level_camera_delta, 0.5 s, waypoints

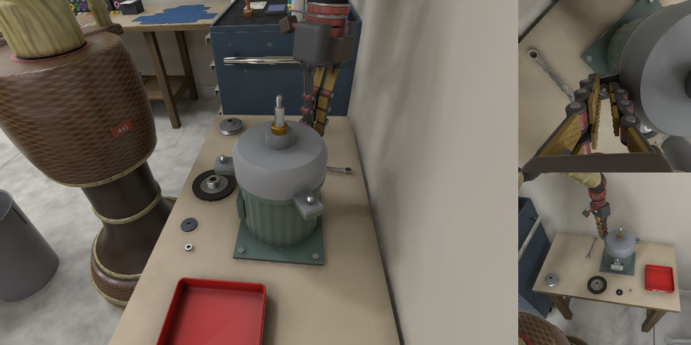R 81 292 460, -9 99 -11, -72 -14 -68, 11. Camera 1191, -4 66 75, 100 6 0

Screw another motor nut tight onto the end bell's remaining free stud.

R501501500495564491496
